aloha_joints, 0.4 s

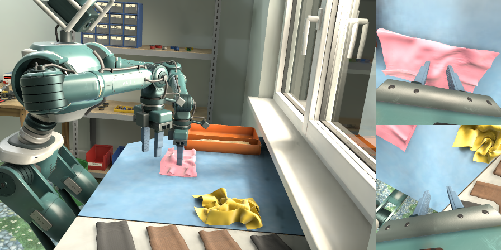R joints 108 67 -100 123 99 -91 6, 372 -268 885, 1 1 -100, 76 -65 0, 42. L joints 87 15 -101 93 86 -78 80, 433 10 754, 1 0 -100, 3 -100 0, 42. Torso joints 268. Base. Camera 520 -1227 1242, -5 96 -28, 100 7 6
[1.525, 0.269, -1.768, 1.627, 1.508, -1.366, 1.399, 0.38, 1.878, 1.165, -1.744, 2.144, 1.729, -1.587, 0.103, 0.38, 0.268, 0.000, 0.000, 0.000]

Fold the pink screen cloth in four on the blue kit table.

[1.525, 0.270, -1.768, 1.628, 1.508, -1.366, 1.400, 0.33, 1.878, 1.165, -1.744, 2.143, 1.729, -1.588, 0.103, 0.38, 0.268, 0.000, 0.000, 0.000]
